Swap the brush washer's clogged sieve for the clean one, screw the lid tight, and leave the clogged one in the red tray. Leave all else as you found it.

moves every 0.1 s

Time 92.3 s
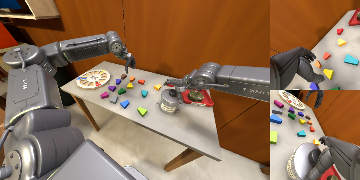C543 R546590334500600501470499595081t513471591i518608592m503608593r489609590l476600576e595527251 L490576375500600500446500416055t512494604i517427605m503426606r490427602l477425591e411539320

R501513495t500503503i500495504m500494504r500495504l501495505
R501511496t500502502i500496504m500495504r500494504l500495504
R501506497499500499500i500496504m500495504r500494504l500495504
R500503498498500499500t500502502i500494504m500495504r500495504
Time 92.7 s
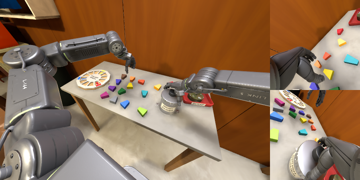C543 R547594333500600501470499595081t513474594i518603596m503602598r489602595l477593582e595528251 L490576375500600500446500416055t512494604i517427605m503426606r490427602l477425591e410539320

Rt500504503i500492505m500495504r500495503l500496503
Rt500504503m500494504r500495503l500495503
Rt499500500i500498501m500494503r500494503l500495504
Rt500501500i500495502m500498500r500494504l500499501
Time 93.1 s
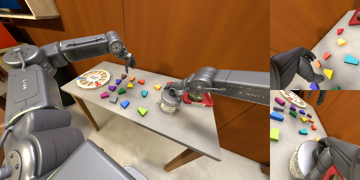C543 R547594333500600500470500595081t513477597i518600599m503598602r489596599l477588586e595528251 L490576375500600500446500416055t512494604i517427605m503426606r490427602l477425591e411539320

Rt500516506i500486505m501494501r500495503
Rt502534510i500478507m501489502r500496501
Rt503544509i499473507m501485502r501492502
Rt503543507m500485502
